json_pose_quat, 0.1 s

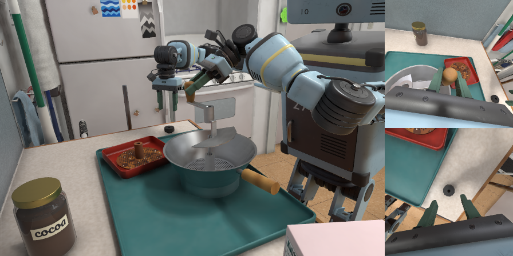R 427 -450 112, 5 3 -100, 53 -85 0, 55. L 521 -143 260, 77 -28 -58, -35 -94 -1, 29. Base. Camera 924 477 439, -51 -77 -37, -83 56 -3
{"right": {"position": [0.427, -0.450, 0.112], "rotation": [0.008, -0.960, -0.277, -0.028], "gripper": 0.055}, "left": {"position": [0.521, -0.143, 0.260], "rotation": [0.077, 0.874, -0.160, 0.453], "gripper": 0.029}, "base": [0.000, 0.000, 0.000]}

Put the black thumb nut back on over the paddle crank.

{"right": {"position": [0.427, -0.449, 0.077], "rotation": [0.000, -0.962, -0.274, -0.013]}, "left": {"position": [0.521, -0.143, 0.240], "rotation": [0.077, 0.873, -0.161, 0.453], "gripper": 0.000}}
